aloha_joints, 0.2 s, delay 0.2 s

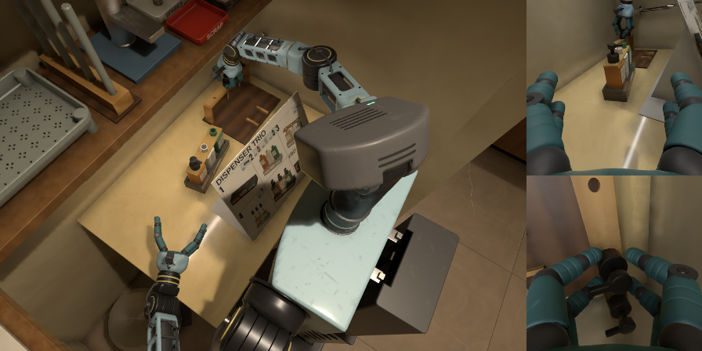R joints 71 45 -85 46 81 -60 13, 625 -453 137, 26 -8 -96, 95 -16 27, 23, tips 19 -20 131, 19 19 130, -19 19 131, -19 -19 130. L joints 5 58 -50 104 -4 31 122, 408 97 164, 44 -90 -7, -89 -43 -13, 112, tips 19 66 131, 19 -66 131, -19 -66 131, -19 66 131. Torso joints 808. Base. Camera 85 240 1099, 20 -40 -90, -85 -52 4
[0.080, 1.013, -0.871, 1.820, -0.062, 0.534, 2.137, 1.00, 0.019, 0.066, 0.131, 0.019, -0.066, 0.131, -0.019, -0.066, 0.131, -0.019, 0.066, 0.131, 1.246, 0.792, -1.485, 0.807, 1.414, -1.045, 0.221, 0.21, 0.019, -0.020, 0.131, 0.019, 0.019, 0.130, -0.019, 0.019, 0.131, -0.019, -0.019, 0.130, 0.808, 0.000, 0.000, 0.000]

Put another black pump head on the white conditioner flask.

[0.081, 1.013, -0.872, 1.819, -0.062, 0.534, 2.138, 1.00, 0.019, 0.066, 0.131, 0.019, -0.066, 0.131, -0.019, -0.066, 0.131, -0.019, 0.066, 0.131, 1.229, 0.773, -1.482, 0.777, 1.414, -1.024, 0.210, 0.09, 0.018, -0.013, 0.131, 0.019, 0.012, 0.131, -0.019, 0.012, 0.131, -0.019, -0.012, 0.131, 0.808, 0.000, 0.000, 0.000]
